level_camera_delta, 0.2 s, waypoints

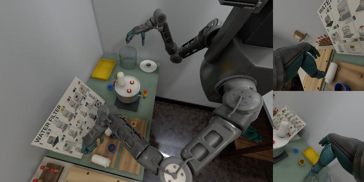R 11 524 774, -25 97 -4, -95 -25 -16, 96, tips 15 -12 123, 21 106 124, 4 106 125, -13 107 122. L -195 703 128, 6 94 -32, 79 15 60, 58, tips 15 -10 124, 24 -83 125, 6 -83 125, -10 -40 66. Base. Camera 1638, 3 82 57, 100 -3 0

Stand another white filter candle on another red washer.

R500500499t500500500r500500500 L490534466496464499501t500500500i500500500m500500500r500500499 B500500500
